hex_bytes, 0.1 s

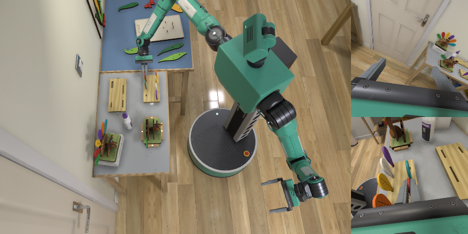R -181 1631 993, 5 57 -82, -100 1 -5, 5. L 428 1331 177, -88 45 -14, -25 -19 95, 110. Base. Camera 1734, 1 92 39, 100 -1 0

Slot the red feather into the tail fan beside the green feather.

8748017B1800800800FF0800800800800800800000800800800
